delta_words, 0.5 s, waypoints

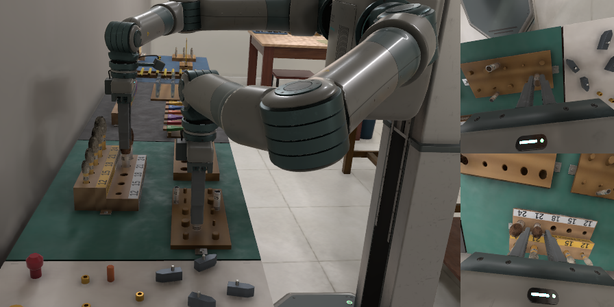R -244 423 1208, 0 100 0, 9 0 -100, 39. L -42 470 910, 0 100 0, 9 0 -100, 17. Base. Camera 522, 2 34 94, 100 -5 0

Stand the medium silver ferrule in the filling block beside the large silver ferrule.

R right 36 up 71 away 45 close 3 L left 45 up 40 away 56 tipaway 0 close 17 B500500500
